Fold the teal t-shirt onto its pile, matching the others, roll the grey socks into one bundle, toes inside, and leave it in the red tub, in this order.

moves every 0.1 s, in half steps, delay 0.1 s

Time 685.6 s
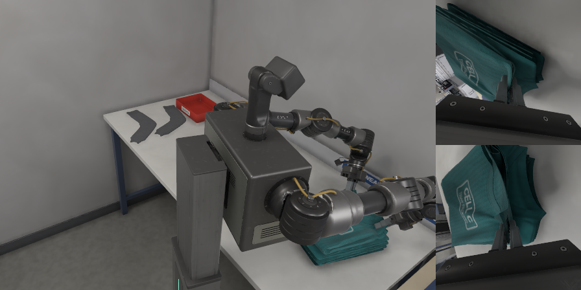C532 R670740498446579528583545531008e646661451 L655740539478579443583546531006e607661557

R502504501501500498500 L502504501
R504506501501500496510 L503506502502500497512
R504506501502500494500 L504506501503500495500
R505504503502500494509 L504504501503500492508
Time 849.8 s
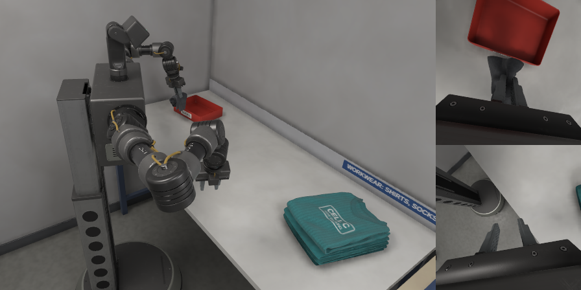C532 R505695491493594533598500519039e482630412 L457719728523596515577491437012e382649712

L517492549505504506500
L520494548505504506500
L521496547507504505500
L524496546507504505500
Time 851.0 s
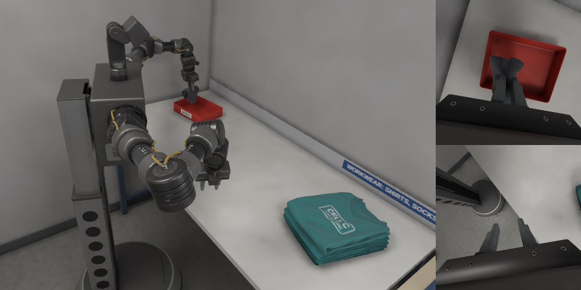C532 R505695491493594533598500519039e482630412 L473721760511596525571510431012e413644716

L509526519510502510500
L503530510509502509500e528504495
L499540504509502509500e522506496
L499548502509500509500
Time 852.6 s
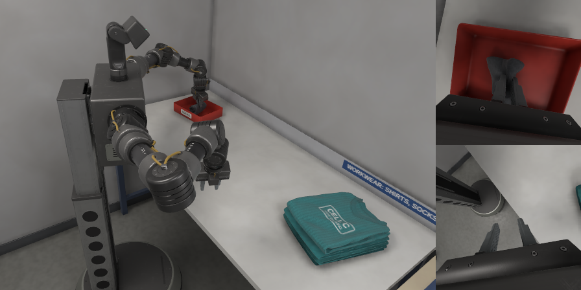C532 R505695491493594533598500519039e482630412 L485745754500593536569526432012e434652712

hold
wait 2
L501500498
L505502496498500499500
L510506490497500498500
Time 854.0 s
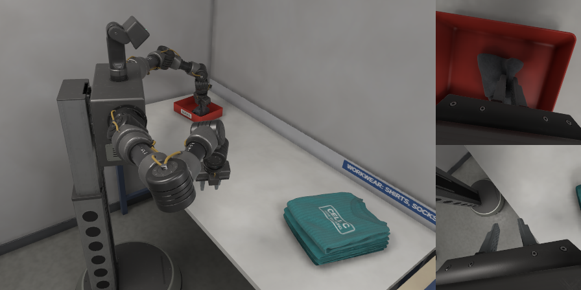C532 R505695491493594533598500519039e482630412 L491752749505595531569519431012e437656711

L501510498
hold
hold
hold
hold
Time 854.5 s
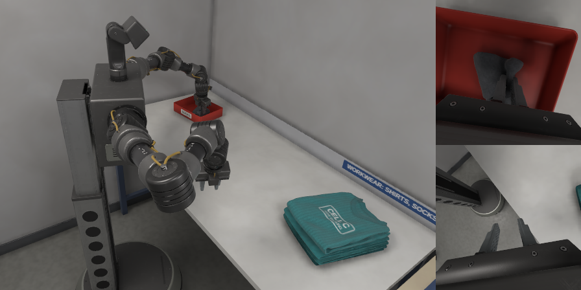C532 R505695491493594534598500519039e482630412 L491754749506595531570518431012e437657710

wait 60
L500504500497500500506
hold
L501502498498500499510
L502502497498500499505
L502500497497500498504
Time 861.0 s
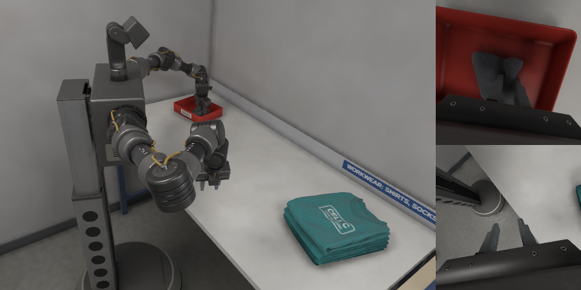C532 R505695491493594534598500519039e482630412 L492754748507595530570517431022e437657710

L503498495497500498500
L505496496496500495512
L506496495495500494500
L506498495495500494509
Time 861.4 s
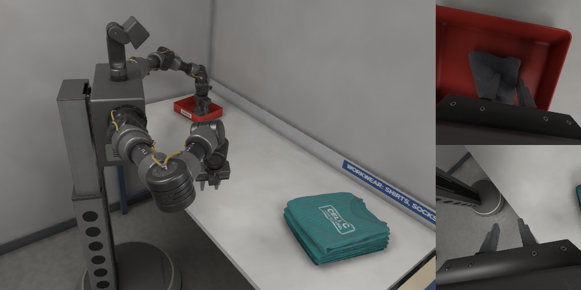C532 R505695491493594534598500519039e482630412 L493753748509596528571514430035e436657711

L507496493495500494500
L505488493493500493504
L502470497493500493500
L497454500495500494500
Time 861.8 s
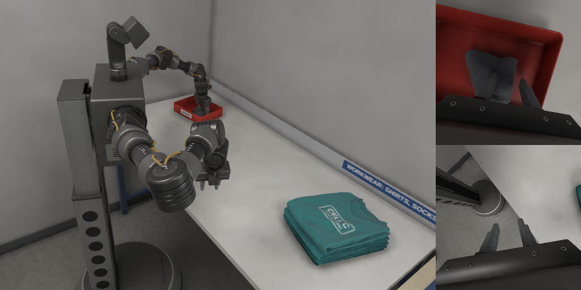C532 R505695491493594533598500519039e482630412 L494751746513596523571507430048e434656711

L496444502
L489442502498502496500
L482446495499502494500
L468452490502502494503
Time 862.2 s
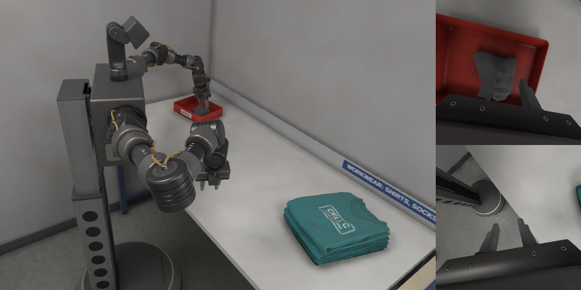C532 R505695491493594534598500519039e482630412 L492740746517596521571503429048e428651713

L460454484503502492500
L456458479503502492500
L457462475503500492500
L460464474503500492500
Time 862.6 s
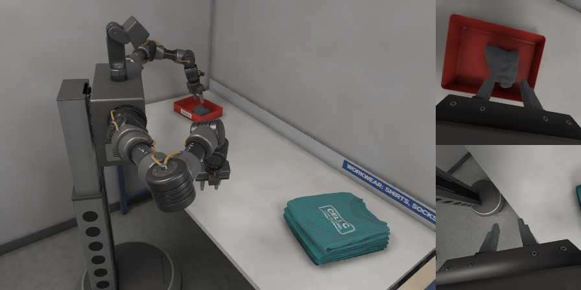C532 R505695491493594533598500519039e482630412 L484731743522595523570501428051e413648716

L462466474503502492500
L463468472502502494500
L464468468503502495500
L464468468503500495500
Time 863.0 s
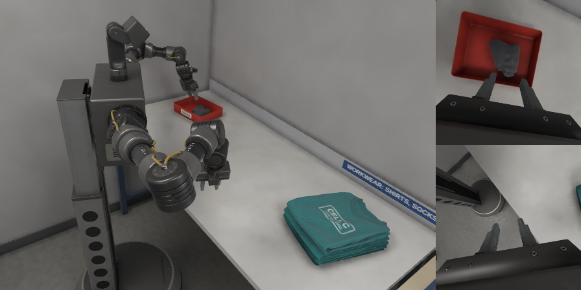C532 R505695491493594533598500519039e482630412 L476724737528593525569499428051e399647715

L464470465503500492500
L465472463503500492500
L464474460503502495500
L467476460503502495500
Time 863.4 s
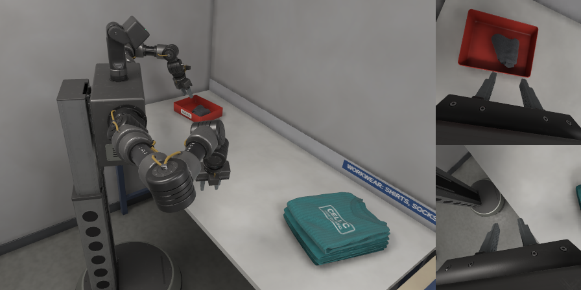C532 R505695491493594533598500519039e482630412 L468717729532590528569498428051e387647714

L469482461502500494500
Re500498500 L475486466502500494500e468510490
L481490475
L490494486
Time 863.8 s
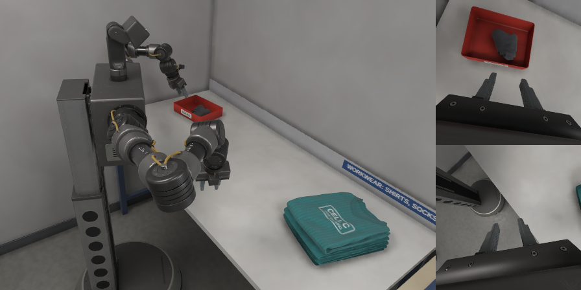C532 R505695491493594534598500519039e482630412 L462713722536588530569497427051e379648711

hold
L501500498500500500500
hold
hold
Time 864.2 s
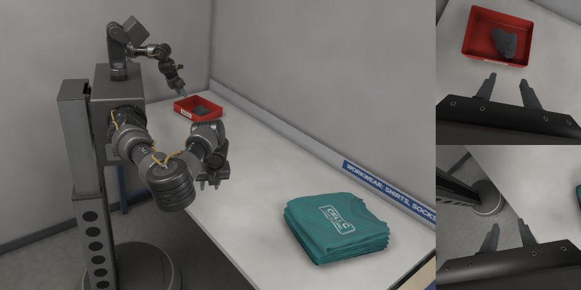C532 R505695491493594533598500519039e482630412 L462713720536588530569497427051e378649711

hold
hold
hold
hold
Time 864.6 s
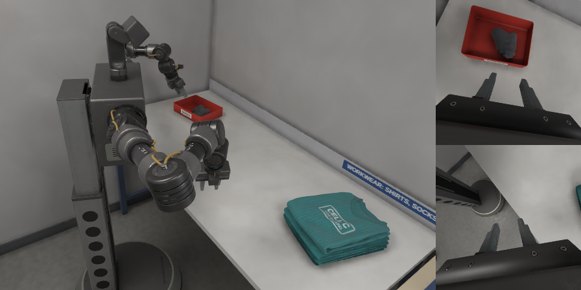C532 R505695491493594533598500519039e482630412 L462713720536588530569497427051e378649711

hold
hold
hold
hold
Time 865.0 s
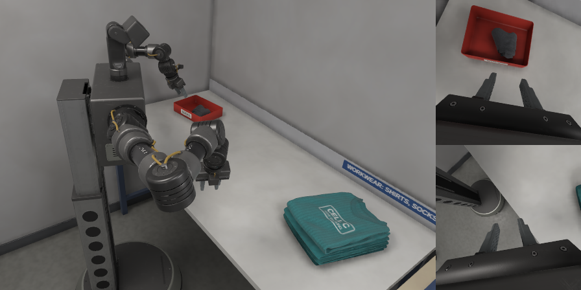C532 R505695491493594533598500519039e482630412 L462713720536588530569497427051e378649711

done
